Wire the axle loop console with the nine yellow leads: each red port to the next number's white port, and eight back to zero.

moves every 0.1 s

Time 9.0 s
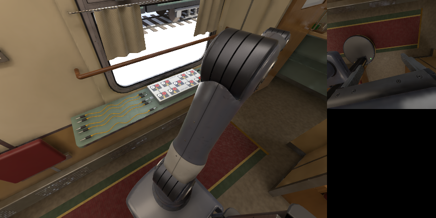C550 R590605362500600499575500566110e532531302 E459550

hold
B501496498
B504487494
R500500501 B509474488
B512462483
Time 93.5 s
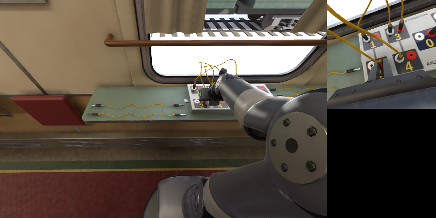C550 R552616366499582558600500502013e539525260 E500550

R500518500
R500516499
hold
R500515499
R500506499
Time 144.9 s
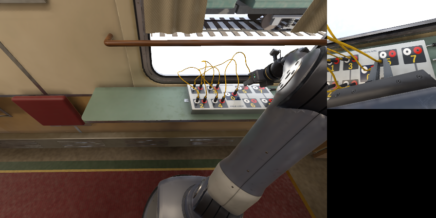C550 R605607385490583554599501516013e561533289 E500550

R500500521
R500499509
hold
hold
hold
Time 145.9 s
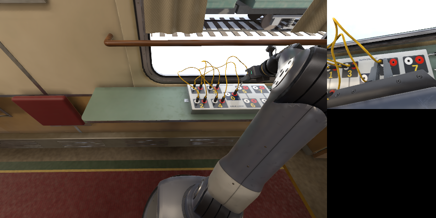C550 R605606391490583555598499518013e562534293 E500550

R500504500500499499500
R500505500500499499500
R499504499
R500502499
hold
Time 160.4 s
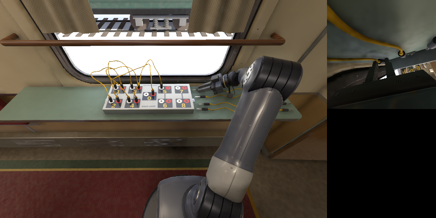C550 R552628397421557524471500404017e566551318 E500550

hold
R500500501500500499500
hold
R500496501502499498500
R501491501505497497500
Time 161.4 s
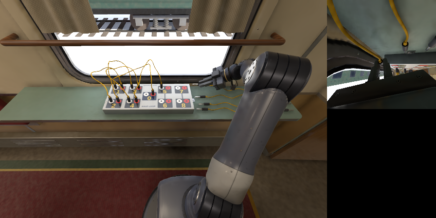C550 R552619398427562528489530405012e563546313 E500550

R498489496514492491500
R497489496514492491500
R496489496515491490500
R497489495514492490500
R497488495514492490500
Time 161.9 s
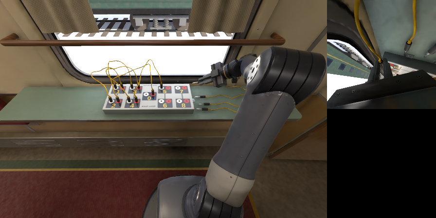C550 R550614396434567535510554416012e559540306 E500550

R495490494514492490500
R493491493514493489500
R492493493514493488500
R491494492513493488500
R490495492512493488500
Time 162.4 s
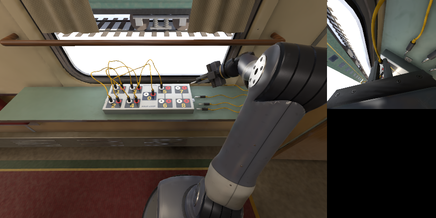C550 R546610392443570543534568436012e553534296 E500550

R490494491513493488500
R490494491513493487500
R489495492512493487500
R487496494511492487500
R486496497510492486500
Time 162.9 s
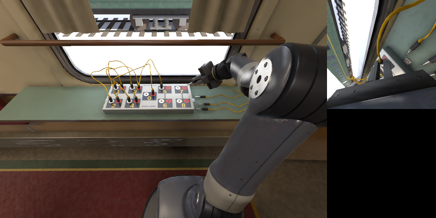C550 R540607389454572552559569458012e546529286 E500550

R485495499510493485500
R484496500509493485500
R483497500508492485500
R482498500508491485500
R482498500507491485500
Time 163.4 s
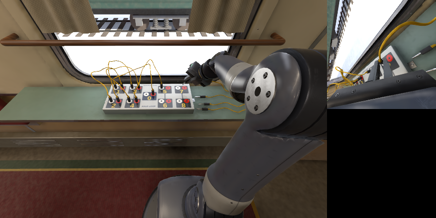C550 R531606389465574557580556477012e541527279 E500550

R482497501506491485500
R481497501505490485500
R481498501504490485500
R480499501504489485500
R480499502503489485500
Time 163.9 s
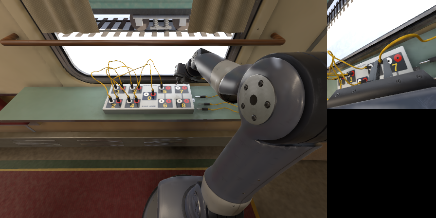C550 R520605390477577559596528500012e538527277 E500550

R481500502502488486500
R481500501501487486500
R481500501501487486500
R482500502501488487500
R486500501500490491500
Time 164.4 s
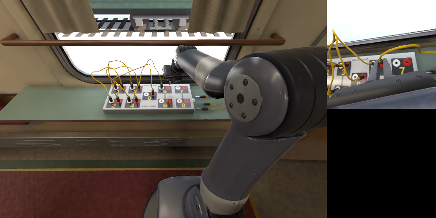C550 R509605391484581556597503523012e535528280 E500550

R491500500500493494500
R496500500500496497500
hold
hold
hold
hold
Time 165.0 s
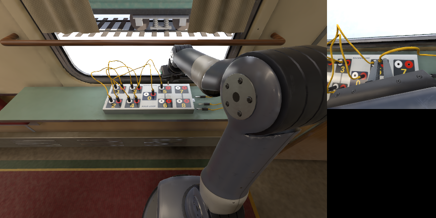C550 R508605391484582555596499528012e534528282 E500550

R500503499500501500500
R500508498499501500500
R501512498499501500500
R501513499
R501510500
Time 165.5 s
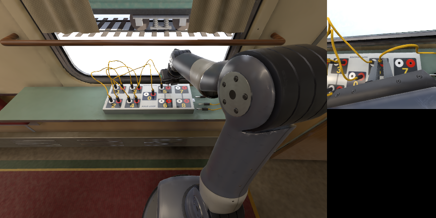C550 R508611391485583554596500527012e534528283 E500550

R501507499
R501503499
hold
hold
R500503499
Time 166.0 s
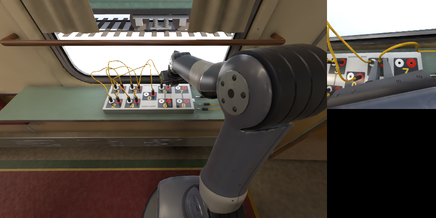C550 R508612391485582555596500527012e534528284 E500550

R500507499
R500511499499501501500
R501514499
R500517499
R500520499
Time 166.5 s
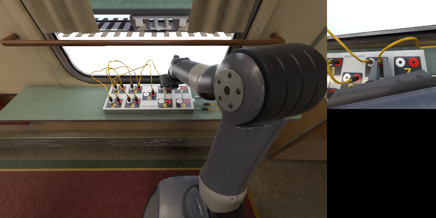C550 R508617391485582555597500526012e533529286 E500550

R500519499
R500516499
R500517499
R500515499
R500506499496500499500
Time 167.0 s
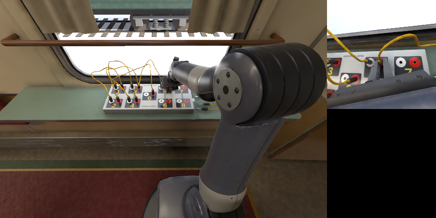C550 R508618391485581557597500526013e533529287 E500550

R500497498
R500495498
hold
hold
hold
R501495499500500501510
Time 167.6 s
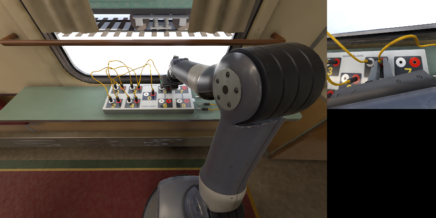C550 R508618391486583554597500526013e533529286 E500550

R501495499500500501508
hold
R500499499
R501500498
R502500494500500499500
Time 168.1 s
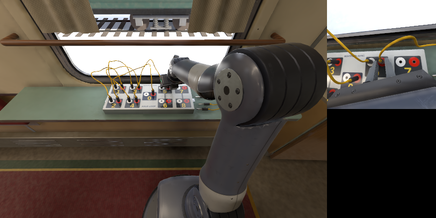C550 R508617391485583554597501526021e533529286 E500550

R505499489
R510497483499499498500
R519493482498496496505
R529492488496493492500
R535492495495491489500
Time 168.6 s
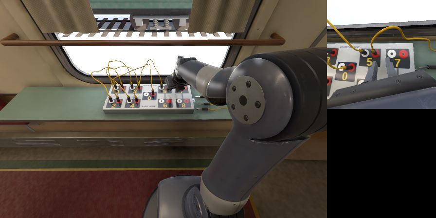C550 R516615384488585551595494531026e536527279 E500550

R536492498494489487500
R533492498493488486500
R525495499493489486500
R519496499494489486500
R515497498494489487500
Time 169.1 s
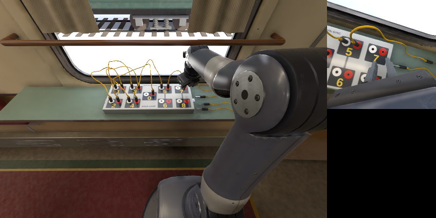C550 R531611383501592539582477552026e537528281 E500550

R515497497494489487500
R514497498494489486500
R514497498494488486500
R514497497494489487500
R515497497494489487500
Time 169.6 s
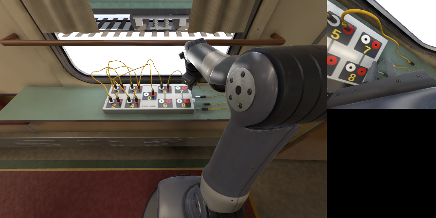C550 R539610381517594530562466571026e537528284 E500550

R514497498494489487500
R514497498494489487500
R515497497494488486500
R515497497494488486500
R514497498494489487500
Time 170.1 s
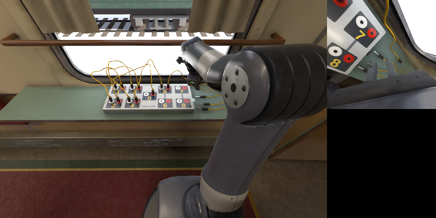C550 R547608380535590525535463586026e536529286 E500550

R514498499494489487500
R515500500493489486500
R515501502494489487500
R515503504494489487500
R515504505494489487500
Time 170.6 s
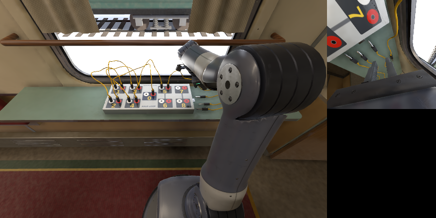C550 R553608381549584524511467594026e535530289 E500550

R515505506494488486500
R515504505494488486500
R514504505494489487500
R515504506494489487500
R515505505494489487500
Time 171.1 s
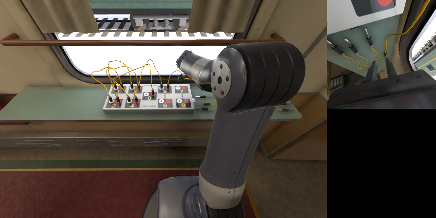C550 R562611385565571527480482596026e534532294 E500550

R514507505494489487500
R513509505494489487500
R512510504495489488500
R509508503496492491500
R506505502497495494500
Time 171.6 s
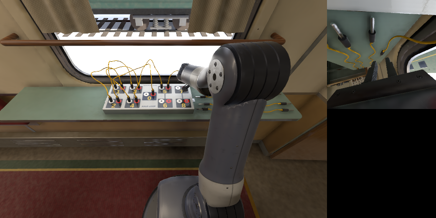C550 R568616387574559533460498592026e534534298 E500550

hold
hold
hold
R508503503501503500500
R517508508501506500500
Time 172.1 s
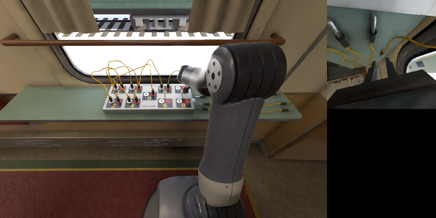C550 R569617388575557534458500591026e534534300 E500550

R526513514500510500500
R531515517500512500500
R528518514500510500500
R521518509501506500500
R511513504
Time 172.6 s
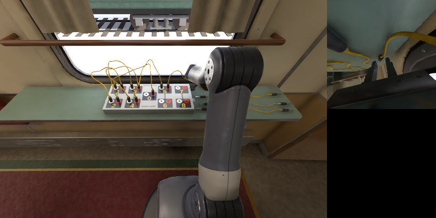C550 R584626395580557520475500597026e538543314 E500550

R504508501
R501504499500500500500
hold
hold
R501501499500500500475
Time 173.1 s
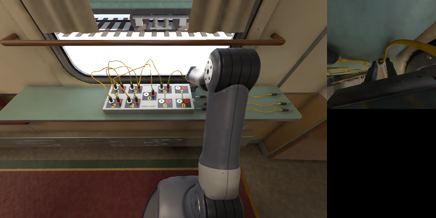C550 R585628396580557520476500597026e538544316 E500550

hold
hold
hold
hold
hold
R500498500501501501500
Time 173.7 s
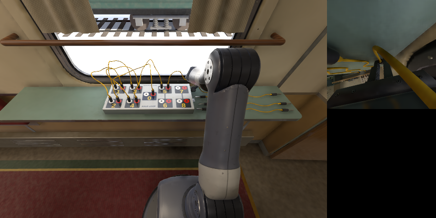C550 R585628396580557520476500597013e538544316 E500550

R500493501504502503500
R498485500507504506500
R495480498510507508500
R491481496511509510500
R485485493512510511500
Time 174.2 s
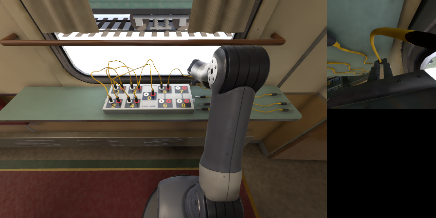C550 R583622396576562521485486598013e539540311 E500550

R481488490513510511500
R479490489513509511500
R480491488512509512500
R479491487512509512500
R480490488511509512500
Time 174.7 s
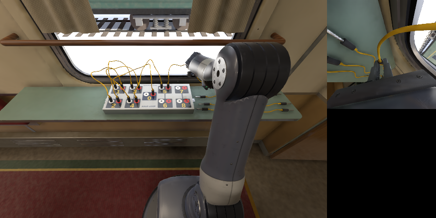C550 R572616390565572524509461592013e537534300 E500550

R480490488511509512500
R480490487511509513500
R480490486511509513500
R480490486511509513500
R480490486511508513500
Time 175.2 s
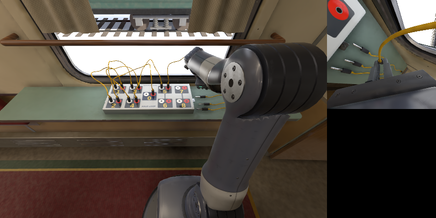C550 R562611384552580530532449580013e537529287 E500550

R480490486510508514500
R479490485509509514500
R479490485509509514500
R480490484509509514500
R480490484509509514500
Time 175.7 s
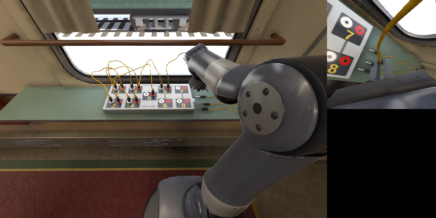C550 R549605375535585539560447560013e538526273 E500550

R479490485508509514500
R476492485507510515500
R472495487507510515500
R468498489507510515500
R464500490507510515500
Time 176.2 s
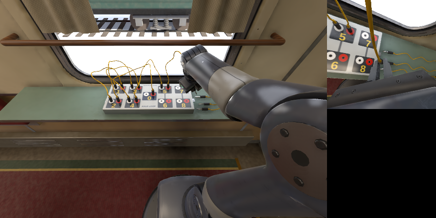C550 R535602368520586547582459539013e539525261 E500550

R462501491506510515500
R461502491505510515500
R462502491505511515500
R461502491505512515500
R462504495504512514500
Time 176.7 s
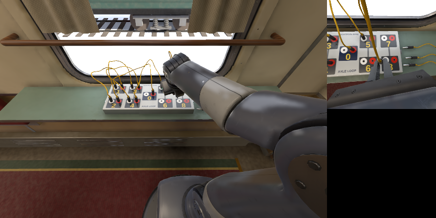C550 R516603363508585553596478520013e540525258 E500550

R463505502504511514500
R469506507503510512500
R478505509503508509500
R488503507502505506500
R496501504
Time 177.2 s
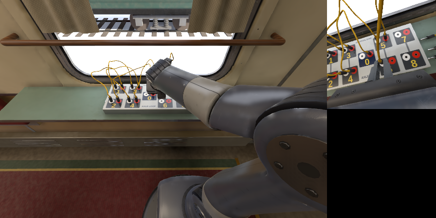C550 R499605366501582557600499500013e538525264 E500550

R500500501
hold
hold
hold
hold
R501499500
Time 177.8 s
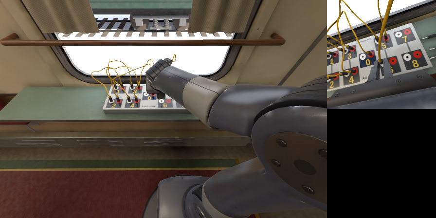C550 R499606366500582558600500500013e537525264 E500550

hold
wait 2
R501503500
R501508500499500500500
R501512500
R501513500
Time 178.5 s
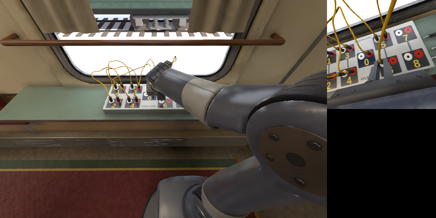C550 R499609366500582557600500500013e537526265 E500550

R501511500
R500507500
hold
hold
hold
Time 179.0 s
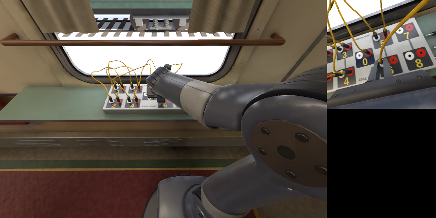C550 R499612366500582557600500500013e536526267 E500550

hold
R501503500
R501507500
R501511500
R501515499
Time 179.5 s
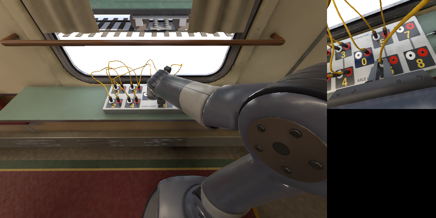C550 R499615366500582558600500500013e535526268 E500550

R501519500
R501521500
R501523500
R501519500
R501516499
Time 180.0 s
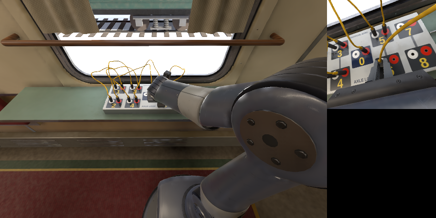C550 R498618367500580560600500500013e534526270 E500550

R502514499
R502506499
R501497499
R501495499
hold
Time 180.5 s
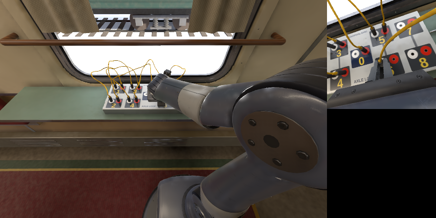C550 R499618366500582557600499500013e534526269 E500550

R501495500
R501495500500500500500
hold
hold
R501495500501500500510
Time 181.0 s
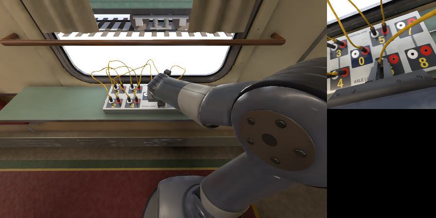C550 R499618366500583556600499500013e534526270 E500550

R501495500501500500508
hold
hold
R501500498
R501497496499501501500
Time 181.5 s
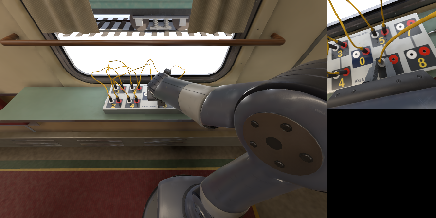C550 R499617366500582557600499500023e535526269 E500550

R501492492498502502500
R500482486495504504500
R500474482493506506505
R501470478492508508500
R502472478491510509500
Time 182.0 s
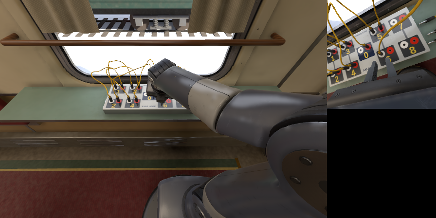C550 R499605357497588548599510489026e539525261 E500550

R507476481490510510500
R512483486490510510500
R518491494490510510500
R523497502490511510500
R526500505489511511500
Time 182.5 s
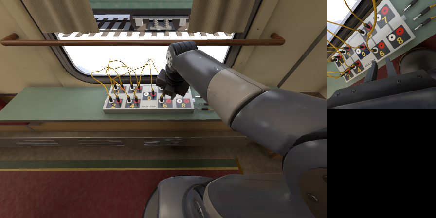C550 R506599353488593534592523469026e541526255 E500550

R526501505490510511500
R526501505490511511500
R526501505489511510500
R526501505489511510500
R526501505490511510500
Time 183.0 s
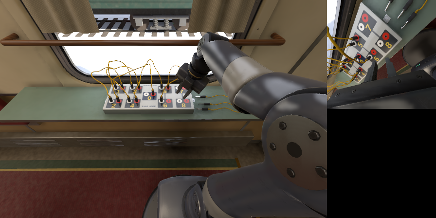C550 R522599356472595517576532444026e539525262 E500550

R526501505490511510500
R526501505489510511500
R526502505489510511500
R525502505490511510500
R525503507490511510500
